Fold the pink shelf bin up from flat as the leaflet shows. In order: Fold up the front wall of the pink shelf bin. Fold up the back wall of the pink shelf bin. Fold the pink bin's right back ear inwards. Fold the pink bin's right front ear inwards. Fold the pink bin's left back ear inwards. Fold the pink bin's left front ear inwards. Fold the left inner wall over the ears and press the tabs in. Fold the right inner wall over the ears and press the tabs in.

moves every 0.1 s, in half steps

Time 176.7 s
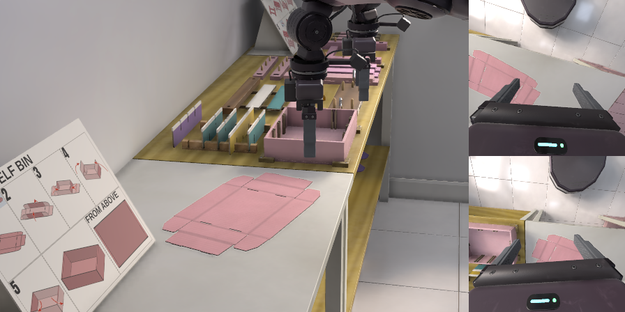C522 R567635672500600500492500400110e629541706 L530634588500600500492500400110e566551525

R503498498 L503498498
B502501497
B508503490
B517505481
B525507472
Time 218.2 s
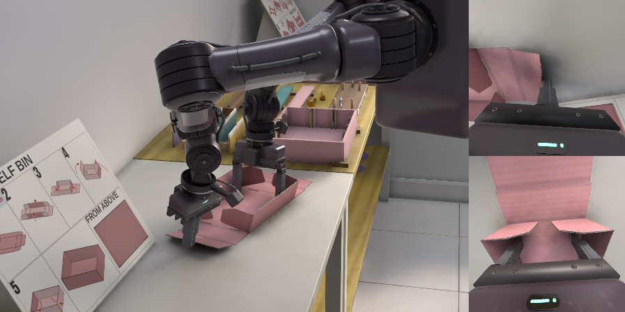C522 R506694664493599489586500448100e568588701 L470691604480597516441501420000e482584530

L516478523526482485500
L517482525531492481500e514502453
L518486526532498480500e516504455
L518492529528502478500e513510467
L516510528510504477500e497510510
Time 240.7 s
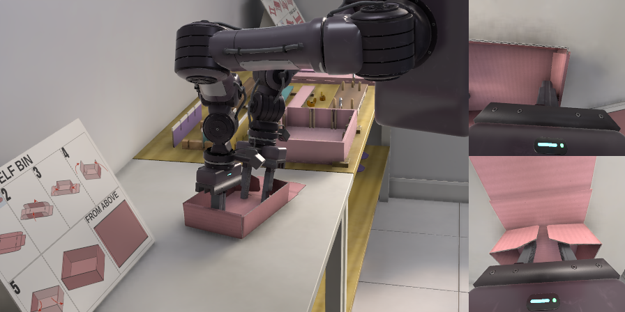C522 R504694660483595473586501448044e575590705 L484692626493599488449487415000e485585571

hold
hold
L500496500498498501500
L509484511502500499500
L509446511509500495500e491466479
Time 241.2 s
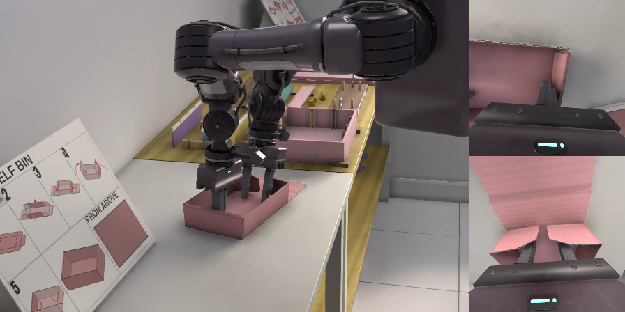C522 R504694660484595474586500448044e575590705 L485690627494599490449489415000e485584571

L501414502515500493530
L490432480514500492500
L483470465511500491500
L488494474506500495500
hold
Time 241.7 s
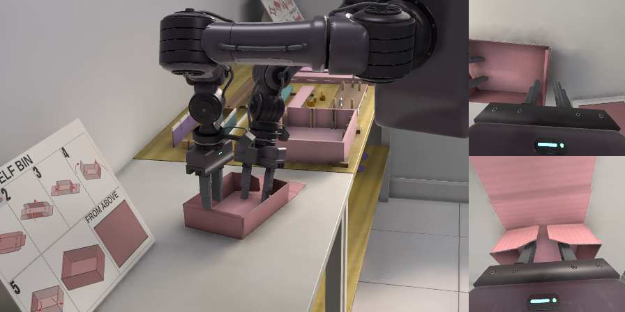C522 R504694660484595474586501448044e575590705 L482678622500600501449501414030e481577556

hold
hold
hold
hold
hold
L498542501
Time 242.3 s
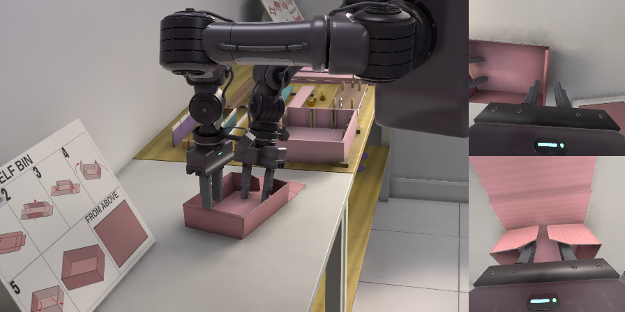C522 R504694660484595474586501448044e575590705 L482678622500600500449500414030e481577556

L497582502
L498576501e506538524
L500548500
L503522500
hold
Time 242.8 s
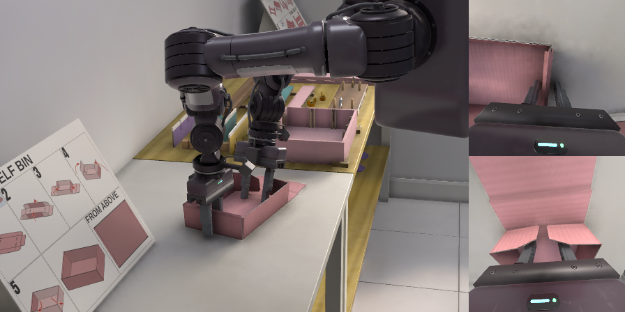C522 R504694660484595474586501448044e575590705 L482694622500600500449500414030e482585560

hold
L500498500500500500470
hold
hold
hold
hold
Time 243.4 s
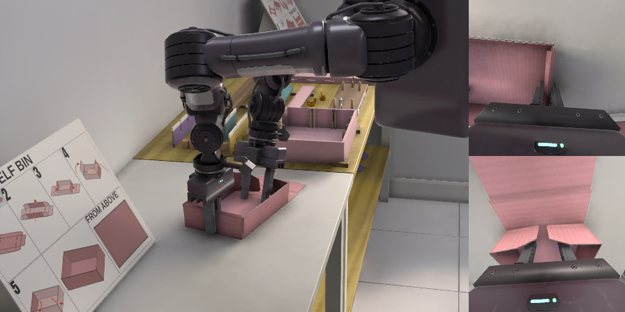C522 R504694660484595474586501448044e575590705 L482694623500600500449500414006e482585560

hold
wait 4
L500500497500500500511
hold
hold
hold
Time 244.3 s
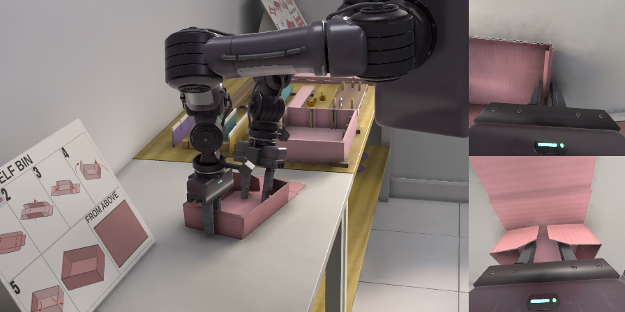C522 R504694660484595474586501448044e575590705 L482694622500600500449500414017e482585560

hold
hold
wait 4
L502474499
L502430499
L501416502
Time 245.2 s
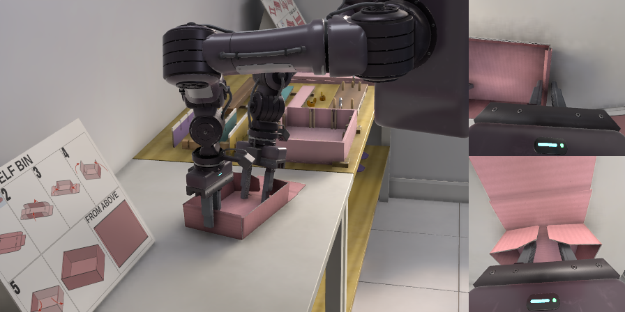C522 R504694660484595474586500448044e575590705 L482687622500600500449500414017e481582557

L501440502
L506470508497500500484e501478514
L513490520494500502500e504494538
L513500523e505502536
hold
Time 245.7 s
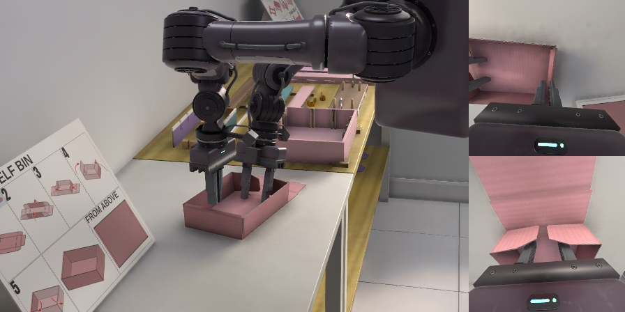C522 R504694660484595474586501448044e575590705 L484679626499600498449498414000e482577561

L502500503
hold
hold
hold
hold
R506502501 L501512502498500501500
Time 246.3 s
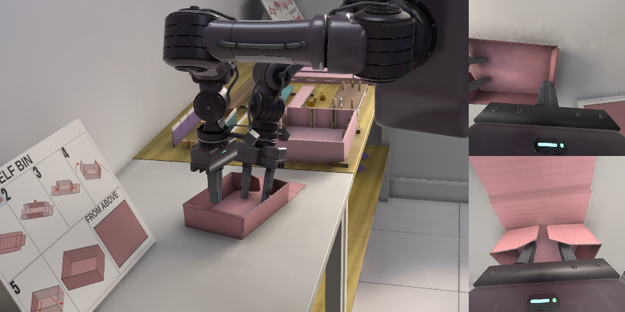C522 R504694660484595474586501448044e575590705 L484679626499600498449498414000e482577561

R502490496503500498514 L501526502497498502500
R495488486509500495500 L504524502497498502500
R487490477515498493500 L504516499
R488494471518498491500 L502514496498500501500
R486496473518498491500 L501516494
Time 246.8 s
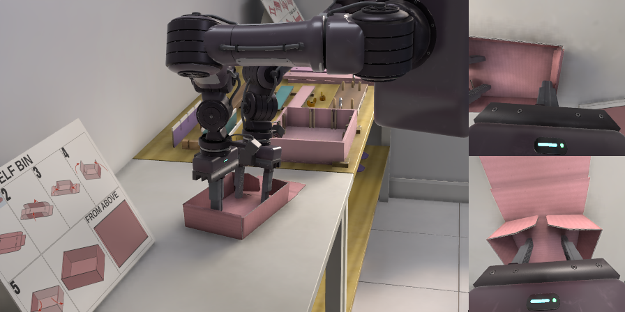C522 R502692656489598483586501449058e567589700 L484685627497600495450495413000e483580565

R490504480511498494500 L500518497
R495512491 L502518499
R506518501 L502512499
R511518504 L500504497
R511514504 L498498491
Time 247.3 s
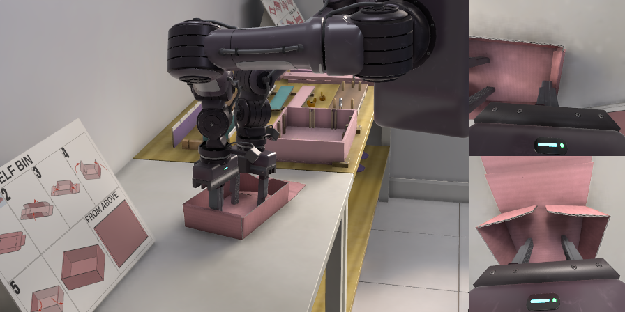C522 R500694654492599487586501450058e563590696 L484688626497600495450494414000e483583565

L496496488502500499500
L493494485502500499500
L492494483502500499500
hold
L492494486
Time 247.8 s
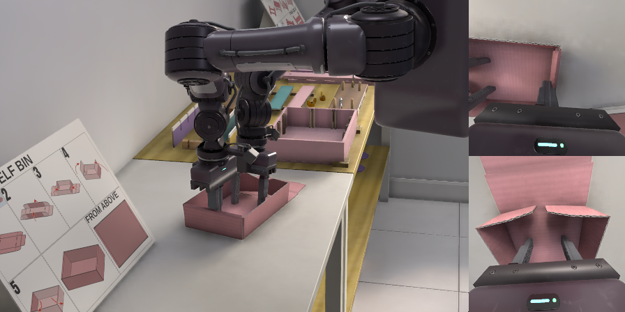C522 R500694654491599487586501450057e563590696 L484688625500600499449499414000e482583561

hold
hold
hold
L495508491
L498520491495500504500
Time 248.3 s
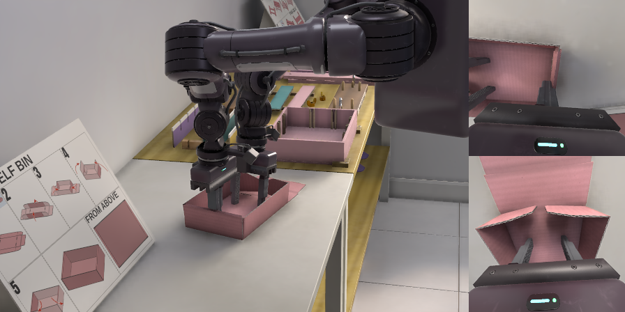C522 R500694654491599487586501449057e563590696 L484688625499600499450499414000e482583561

L497526487
R509516505503500498500 L499528486
L499526486
hold
L499526486
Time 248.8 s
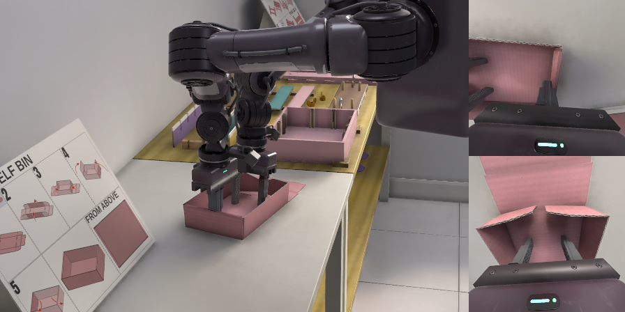C522 R501694654492599487586501449057e562590695 L483689625497600498450497414000e482584563

hold
hold
R502486496e495486496 L501506494e499498506
R495456491502502499460e493472498 L504488502500500497500e497490502
R494436495502516499460e501468507 L511482517514500492500e497494477
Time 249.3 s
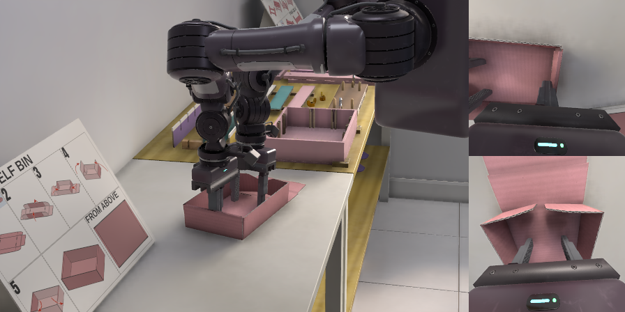C522 R500691653492599488586500448058e562587695 L484689625498600497450497414000e482582563

R510436510503530498460 L518484529529500485500e491506456
R521444524502536496500 L525500536534500481500e494520454
R524454534501536494500 L528516539534500481500e499532466
R527470545501536494460 L516530528528500484500
R529482551502536496472 L506534511521500488500
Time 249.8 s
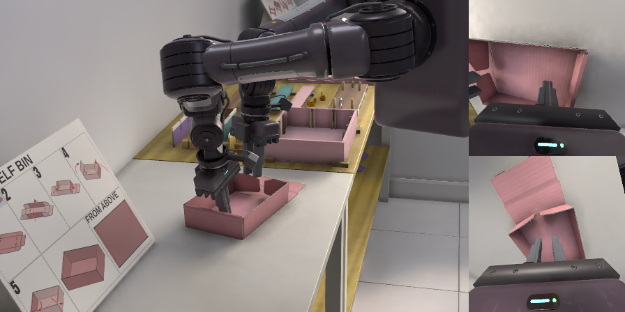C522 R505677660493599492565498424018e569581702 L489691634514596524452528417000e481588552

R532490554502538496500 L502528503512500493500
R533494553501538494500 L502518499
R536496553501536494500 L503510500
R533500555502536496500
R531504557502536496500
